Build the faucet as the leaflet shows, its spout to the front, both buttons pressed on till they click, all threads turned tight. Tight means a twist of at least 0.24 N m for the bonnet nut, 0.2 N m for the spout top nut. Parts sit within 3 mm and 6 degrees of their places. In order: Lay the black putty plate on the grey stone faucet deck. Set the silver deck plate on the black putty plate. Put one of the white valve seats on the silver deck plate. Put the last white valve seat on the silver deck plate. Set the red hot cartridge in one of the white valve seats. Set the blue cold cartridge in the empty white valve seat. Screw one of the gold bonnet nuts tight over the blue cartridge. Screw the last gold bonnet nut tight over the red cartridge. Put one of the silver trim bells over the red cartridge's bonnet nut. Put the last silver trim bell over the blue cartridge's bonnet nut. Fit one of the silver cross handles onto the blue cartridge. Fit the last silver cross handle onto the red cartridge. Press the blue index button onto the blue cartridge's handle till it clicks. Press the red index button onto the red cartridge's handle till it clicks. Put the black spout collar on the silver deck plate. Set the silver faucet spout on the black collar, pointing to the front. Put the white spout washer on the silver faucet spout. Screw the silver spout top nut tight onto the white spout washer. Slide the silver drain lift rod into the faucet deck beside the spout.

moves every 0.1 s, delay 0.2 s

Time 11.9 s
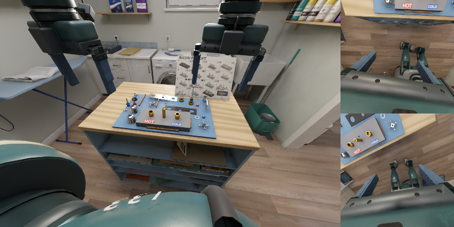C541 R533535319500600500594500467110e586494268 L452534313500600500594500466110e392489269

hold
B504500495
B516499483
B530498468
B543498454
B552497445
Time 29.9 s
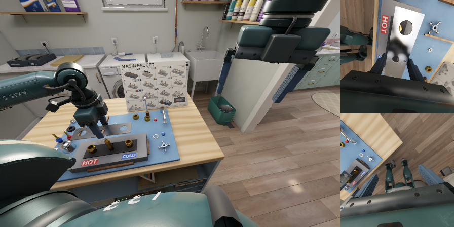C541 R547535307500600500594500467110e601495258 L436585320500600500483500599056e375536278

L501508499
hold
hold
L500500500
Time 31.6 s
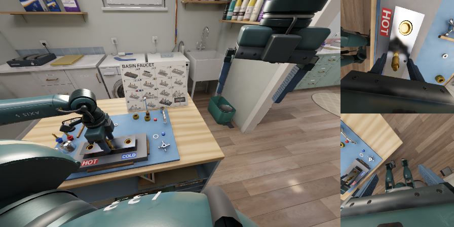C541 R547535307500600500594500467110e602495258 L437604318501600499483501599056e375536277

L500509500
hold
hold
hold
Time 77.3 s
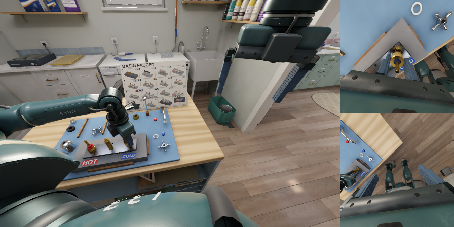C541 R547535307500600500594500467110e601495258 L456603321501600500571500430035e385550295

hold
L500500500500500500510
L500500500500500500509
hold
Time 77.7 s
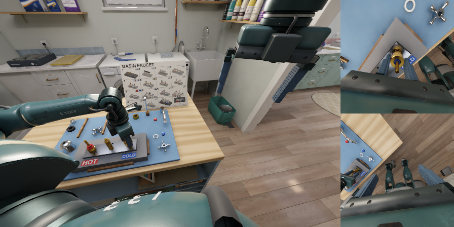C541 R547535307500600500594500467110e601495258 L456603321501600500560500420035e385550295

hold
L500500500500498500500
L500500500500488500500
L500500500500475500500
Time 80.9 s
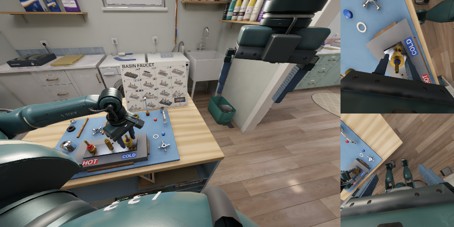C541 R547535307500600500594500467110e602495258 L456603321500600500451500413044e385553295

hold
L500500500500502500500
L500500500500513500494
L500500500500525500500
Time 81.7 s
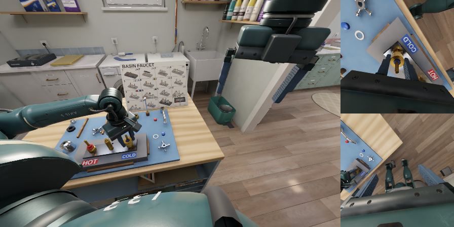C541 R547535307500600500594500467110e602495258 L456603321500600500431500428035e385553295

L500500500500552500500
L500500500500553500500
L500500500500553500500
L500500500500552500500
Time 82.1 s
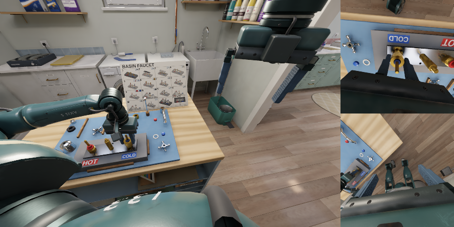C541 R547536307500600500594500467110e602495258 L456604321501600500400501509035e385552295

L500500500500553500500
L500500500500553500500
L500500500500553500500
L500500500500552500500
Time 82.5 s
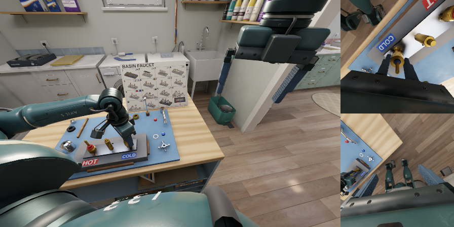C541 R547536307500600500594500467110e602495258 L456604321500600500437500578035e385552295

L500500500500552500500
L500500500500553500500
L500500500500552500500e499497500
L500500500500553500500
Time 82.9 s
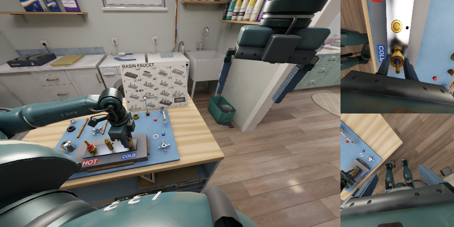C541 R547536307500600500594500467110e602495258 L456604321500600500511500599035e385552295

L500500500500553500500
L500500500500553500500
L500500500500553500500
L500500501500553500500
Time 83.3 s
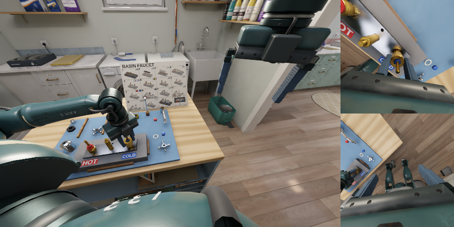C541 R547535307500600500594500467110e602495258 L456604321501600500579499561035e385551295

L500500501500553500500
L500500501500553500500
L500500501500552500500
L500500501500551500500
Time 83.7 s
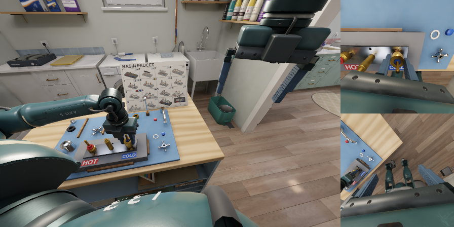C541 R547535307500600500594500467110e602495258 L456604321501600500599499485035e385551295

L500500501500543500500e500496501
L500500500500532500500
L500500500500517500500
hold
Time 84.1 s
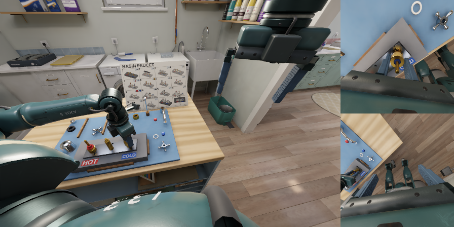C541 R547535307500600500594500467110e602495258 L456604321501600500566499425035e385551295

hold
L500500501500500500510
L500500501500500500509
L500500500
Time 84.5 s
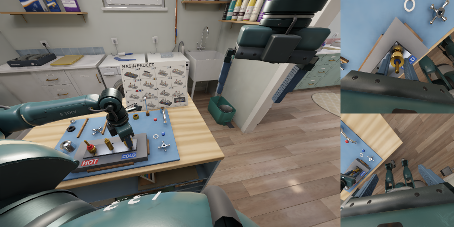C541 R547535307500600500594500467110e602495258 L456604321501600500559500419035e385550295

hold
L500500499500498500500
L500500500500488500500
L500500500500475500500
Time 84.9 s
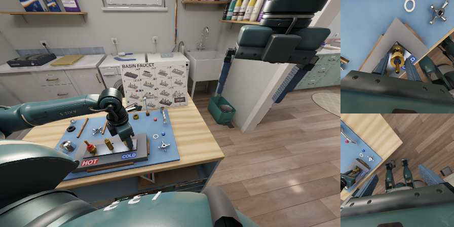C541 R547535307500600500594500467110e602495258 L456604321501600500559500419044e385550295

L500500500500462500500
L500500500500453500500
L500500500500448500500
L500500500500447500500
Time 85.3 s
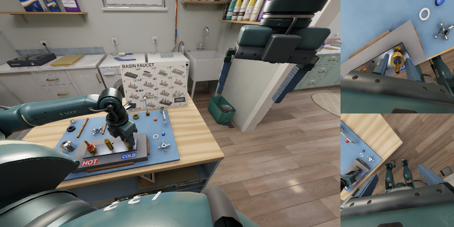C541 R547535307500600500594500467110e602495258 L456604321501600500588499453044e385550295

L500500500500448500500
L500500500500448500500
L500500500500448500500
L500500500500447500500
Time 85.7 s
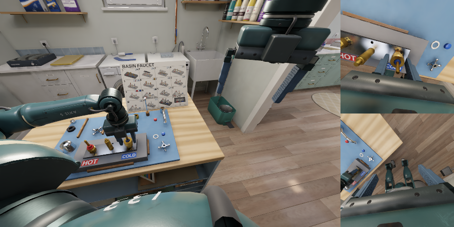C541 R547535307500600500594500467110e602495258 L456604321501600500595500530044e385551295

L501500500500448500500
L501500500500447500500
L500500500500447500500e500499500
L499500500500447500500
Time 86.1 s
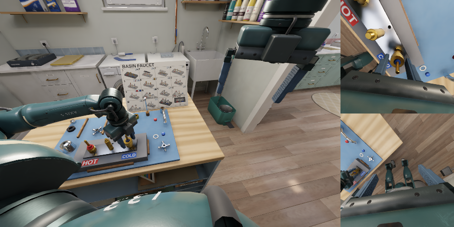C541 R547535307500600500594500467110e602495258 L456604321501600500545500589044e385552295

L500500500500448500500
L500500500500448500500
L500500500500448501500
L500500500500447501500
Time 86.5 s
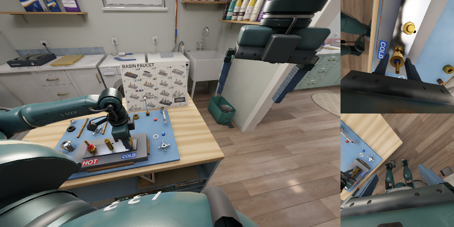C541 R547535307500600500594500467110e602495258 L456604321501600500468501595044e385552295

L500500500500447500500
L500500500501448500500e499496500
L500500500500448500500
L500500500500448500500
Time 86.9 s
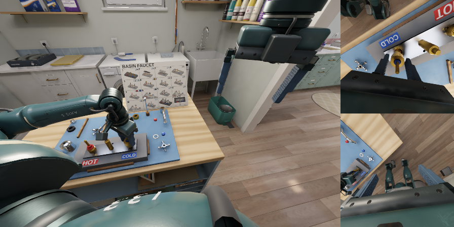C541 R547535307500600500594500467110e602495258 L456604321501600500409501542044e385553295

L500500500500448500500
L500500500500448500500
L500500500500448500500
L500500500500449500500
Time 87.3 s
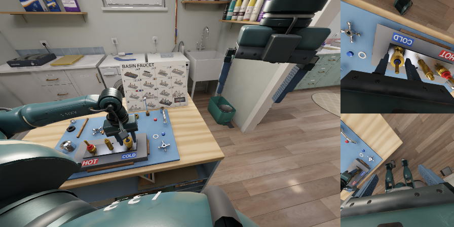C541 R547535307500600500594500467110e602495258 L456604321501600500407501464044e385552295

L500500500500457500500
L500500500500469501486
L500500500500483501500
hold
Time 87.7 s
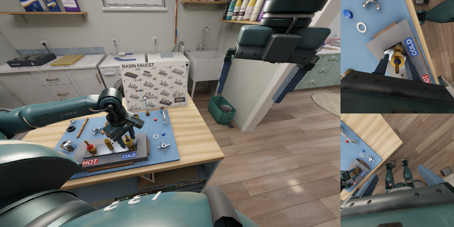C541 R547535307500600500594500467110e602495258 L456604321501600500451500413044e385553295

hold
L500500500500502499500
L500500500500512499493
L500500500500525500504
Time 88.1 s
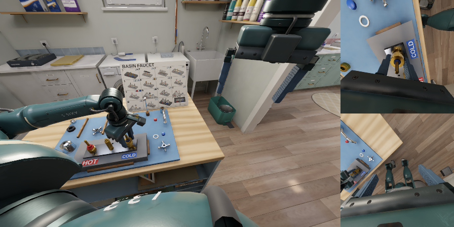C541 R547535307500600500594500467110e602495258 L456604321500600500459500409035e385553295

L500501500500539500500
L500501500500548500500
L500501500500552500500
L500501500500552500500
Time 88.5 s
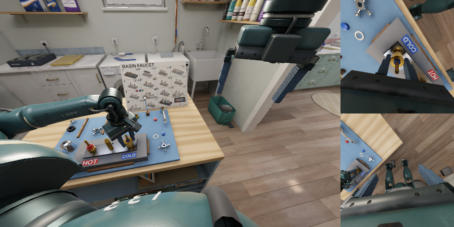C541 R547535307500600500594500467110e602495258 L456604321501600500424500435035e385553295

L500501500500553500500
L500501500500553500500
L500501500500552500500
L500501500500552500500
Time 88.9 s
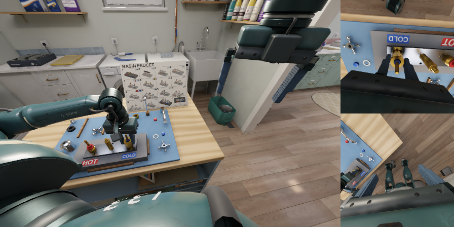C541 R547535307500600500594500467110e602495258 L456604321500600500400500510035e385553295

L500501500500552500500e500495501
L500501500500552500500
L500501500500553500500
L500501500500553500500
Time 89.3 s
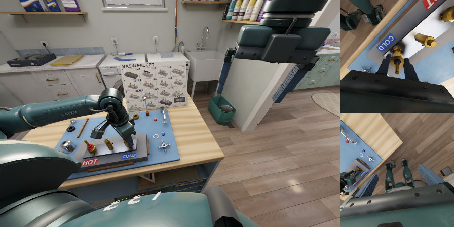C541 R547535307500600500594500467110e602495258 L456604321500600500437500577035e385552295

L500501500500553500500
L500501500500553500500
L500501500500553500500
L500501500500553500500
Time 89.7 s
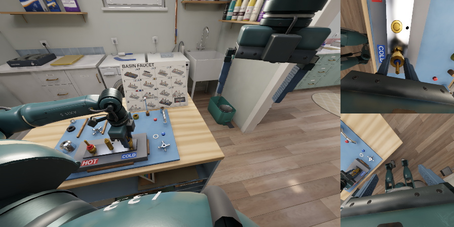C541 R547535307500600500594500467110e601495258 L456604321500600500512500599035e385551295

L500501500500553500500
L500501500500552500500
L500501500500552500500
L500501500500553500500
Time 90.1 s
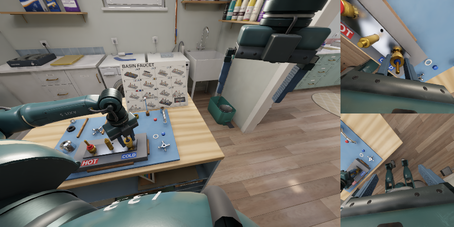C541 R547535307500600500594500467110e601495258 L456604321501600500579499561035e385551295

L500501500500552500500
L500501500500553500500
L500501500500553500500
L500501500500551501500
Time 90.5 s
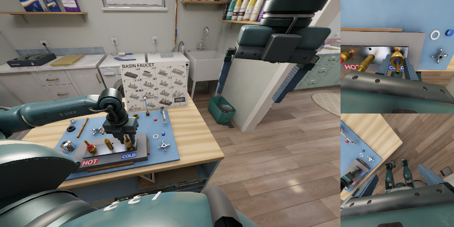C541 R547535307500600500594500467110e601495258 L456604321501600500600499496035e385551295

L500501500500542501500
L500501500500532500500
L500501500500517500500
L500500500500506500500
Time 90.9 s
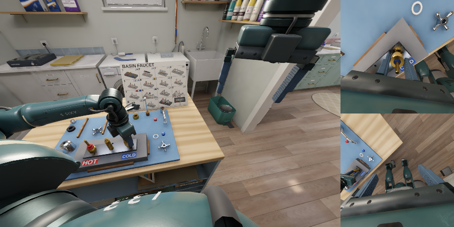C541 R547535307500600500594500467110e602495258 L456604321501600500567500426035e385551295

hold
hold
L500500500500499500510
L500500500500499500508
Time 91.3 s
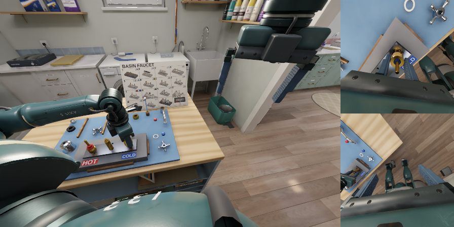C541 R547535307500600500594500467110e601495258 L456604321501600500559500419035e385551295

hold
hold
L500500500500498500500
L500500500500488500500e501497501
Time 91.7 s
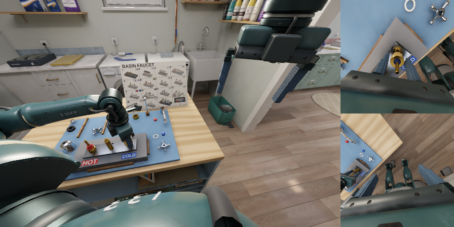C541 R547535307500600500594500467110e602495258 L456604321501600500559500419043e385551295

L500500500500476500500
L500500500500463500500
L500501500500454500500
L500500500500450500500
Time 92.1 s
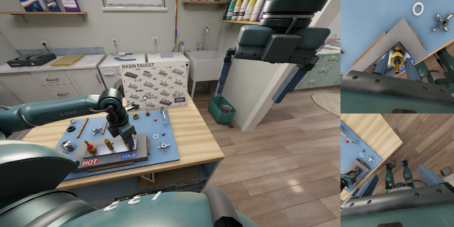C541 R547535307500600500594500467110e602495258 L456604321501600500578500437043e385551295

L500500500500450500500
L500500500500449500500
L500500500500448500500
L500500500500449500500
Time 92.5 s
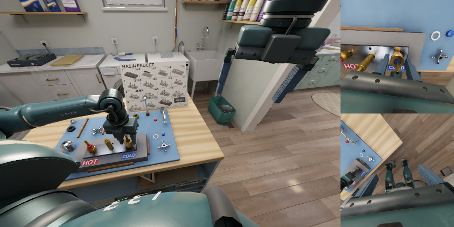C541 R547536307500600500594500467110e602495258 L456604321500600500600500507043e385551295

L500500500500450500500
L500500500500449500500
L500500500500449500500
L500500500500448500500e499497500
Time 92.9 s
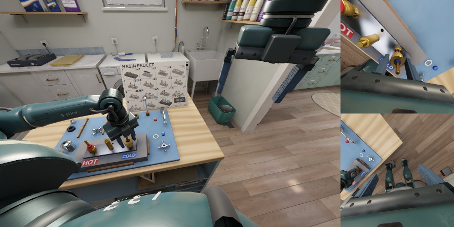C541 R547536307500600500594500467110e602495258 L456604321500600500566500575043e385552295

L500500500500449500500
L500500501501449500500
L500500500500451500500
L500500500500459500500
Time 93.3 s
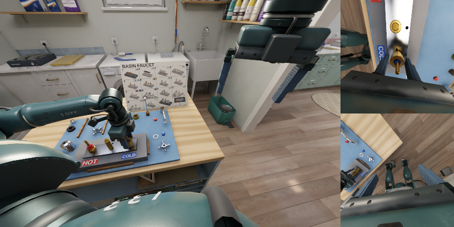C541 R547535307500600500594500467110e602495258 L456604321501600500494500600043e385551295

L500500500500469500484
L500500500500483500500
hold
hold
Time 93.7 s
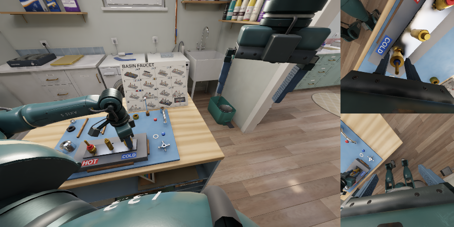C541 R547535307500600500594500467110e602495258 L456604321501600500442501582037e385552295

L500500500500502500500
L500500500500512500500
L500500500500524500490
L500500500500537500500
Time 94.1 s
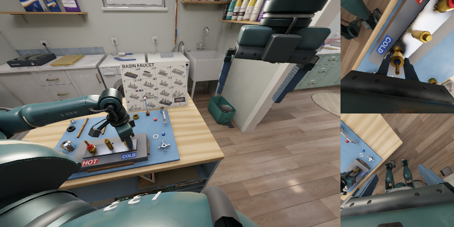C541 R547535307500600500594500467110e602495258 L456604321501600500444501583035e385552295

L500500500500547500500
L500500500500551500500
L500500500500551500500
L500500500500551500500
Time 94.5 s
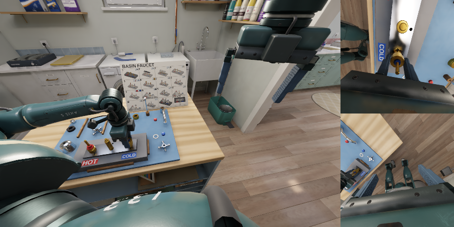C541 R547535307500600500594500467110e602495258 L456604321500600500500500600035e385552295

L500500500500552500500
L500500500500552500500
L500500500500551500500
L500500500500552500500
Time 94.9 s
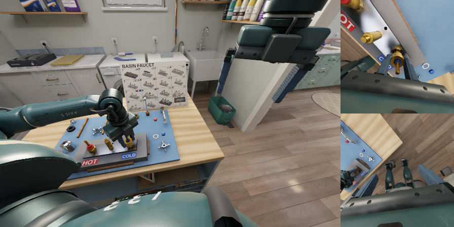C541 R547535307500600500594500467110e602495258 L456604321500600500570500571035e385552295

L500500500500551500500e501497501
L500500500500551500500
L500500500500549500500
L500500500500542500500
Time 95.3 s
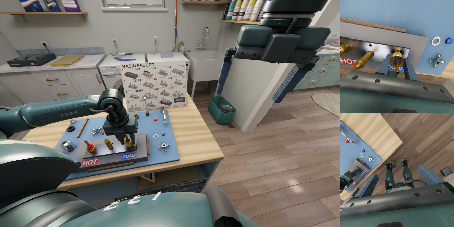C541 R547535307500600500594500467110e602495258 L456604321500600500600500501035e385551295

L500500500500533500500
L500500500499528500500
L500500500499525500500
L500500500500516500500
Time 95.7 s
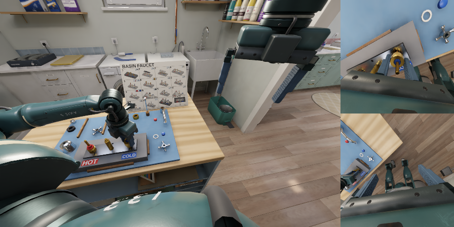C541 R547535307500600500594500467110e602495258 L456604321500600500584500445035e385551295

hold
hold
L500500500500507500500
L500500500500511500500
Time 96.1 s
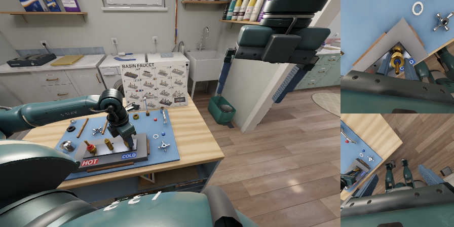C541 R547535307500600500594500467110e602495258 L456604321500600500572500431035e385551295

L500500500500508500500
hold
hold
L500500500500502500511
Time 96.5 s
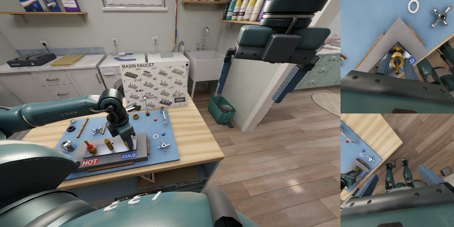C541 R547535307500600500594500467110e602495258 L456604321501600500565500424035e385551295

hold
hold
hold
hold
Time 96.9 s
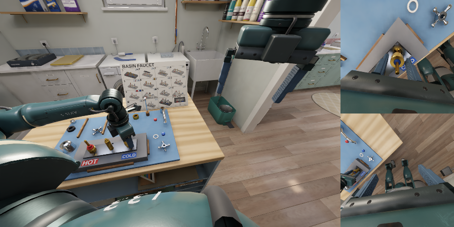C541 R547535307500600500594500467110e602495258 L456604321501600500564500423046e385551295

hold
L500494500
L500486500
L500473501500499500500
L500464503500497500506
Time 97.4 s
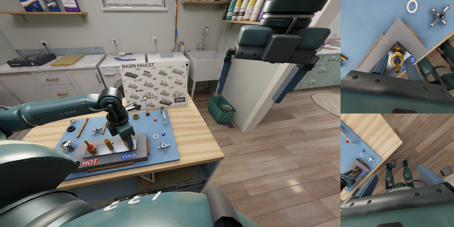C541 R547535307500600500594500467110e602495258 L456602321500600500564500423046e385551295

L499466510500490500500
L498475519499481500500
L496490529499472500500e506498509
L495503535500466500500
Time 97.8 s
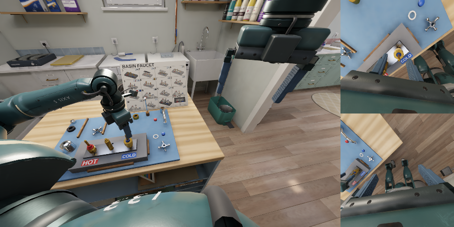C541 R547535307500600500594500467110e602495258 L456589324501600500572500430052e386549297

L495512539500462500500
L495516541500460500500
L495517541501460501500
L494517541501460501500
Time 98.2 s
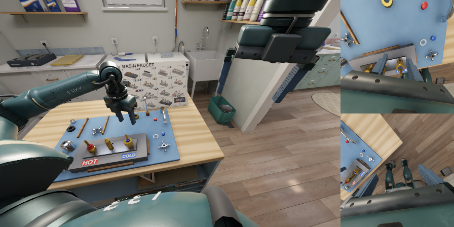C541 R547535307500600500594500467110e602495258 L454590340501600499597499476052e390549302

L494517541501461500500
L495517541501461500500
L495517541501460500500
L495516539501462500500
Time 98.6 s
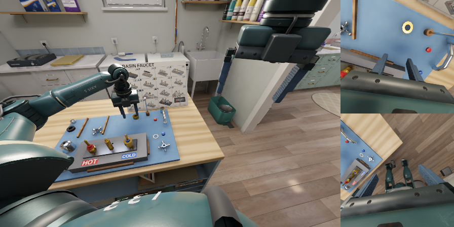C541 R547535307500600500594500467110e602495258 L451597358501600500593499537052e396553307

L496516534501467500500
L497516526501475500500
L498515515501486500500
L499514506501494500500
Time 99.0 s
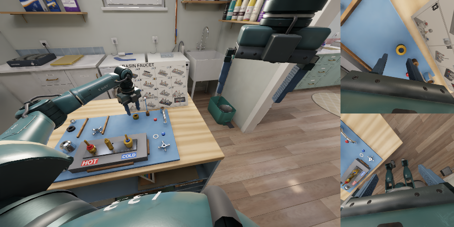C541 R547535307500600500594500467110e601495258 L450605374501600500561500579052e405557313

L500508502
L500503500
hold
hold
